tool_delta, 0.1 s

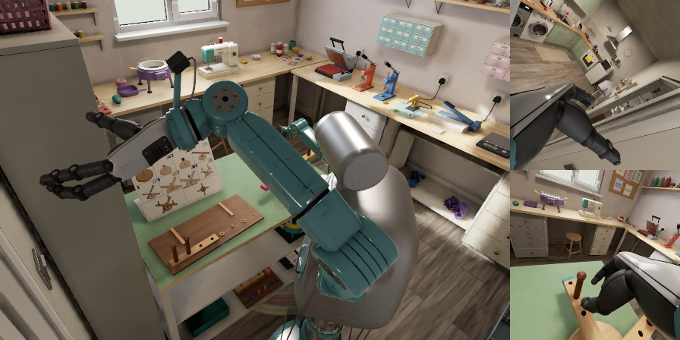R 149 914 1458, -43 90 7, 8 -4 100, 18, tips 15 23 124, 16 70 125, 6 43 73. L -247 253 375, -97 7 21, 18 -34 92, 96, tips 15 12 123, 21 -106 124, 4 -106 125. Base. Camera 1120, 2 60 80, 100 -3 0

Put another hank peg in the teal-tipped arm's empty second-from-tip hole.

R516453495505500492501t500500500i500500500m500501501 L500500500 B500500500
